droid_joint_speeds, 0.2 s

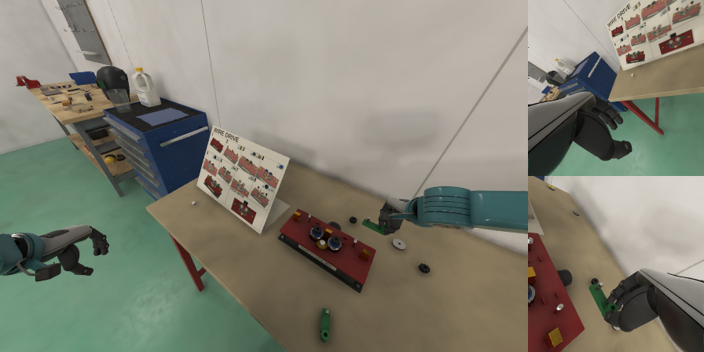R joints -45 107 25 124 42 -57 92, 433 -400 147, 0 -1 -100, 91 -40 0, 10, tips 15 35 124, 24 59 125, 6 61 125. L joints 69 89 -79 129 50 -54 54, 408 371 165, 0 1 -100, -100 0 0, 33, tips 16 -23 125, 24 -70 126, 7 -70 126. Torso joints 379. Base. Camera 131 -10 599, 79 -9 -61, -11 -99 0

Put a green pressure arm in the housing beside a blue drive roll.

[-0.20, 0.40, 0.12, 0.22, -0.14, 0.23, 0.10, 1.00, 0.000, 0.000, 0.000, -0.004, -0.006, -0.005, 0.000, 0.000, 0.000, 0.00, 0.00, 0.00, 0.00, 0.00, 0.00, 0.00, 0.66, 0.000, 0.000, 0.000, 0.000, 0.000, 0.000, 0.000, 0.000, 0.000, 0.000, 0.000, 0.000, 0.00]
